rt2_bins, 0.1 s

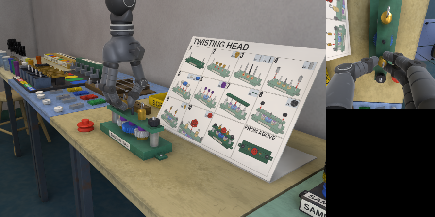R 602 74 98, 0 -1 -100, -99 -14 0, 7, tips 0 -15 176, 15 14 177, -15 16 178. Base. Camera 316 -657 334, 46 83 -31, 88 -48 0

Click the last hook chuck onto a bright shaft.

0 128 128 128 128 128 128 255 128 128 128 128 128 128 128 128 128 128 128 128
